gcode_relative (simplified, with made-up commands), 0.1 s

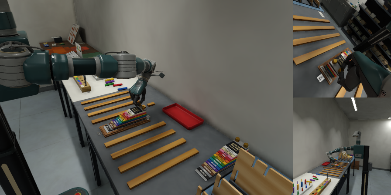R 545 -56 85, -1 -1 -100, -92 -38 1, 4, tips 16 33 106, 18 60 108, 6 45 62, -10 43 56, -22 42 51. Base. Camera 119 -808 598, 47 74 -47, 85 -53 0

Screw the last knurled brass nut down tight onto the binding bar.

G91 G1 X0.1 Y0.6 Z0.1 A0.3 B0.0 C-7.0 S0.0
M100 (thumb) 1.0 2.0 -0.9
M100 (index) 1.0 -2.1 -1.0
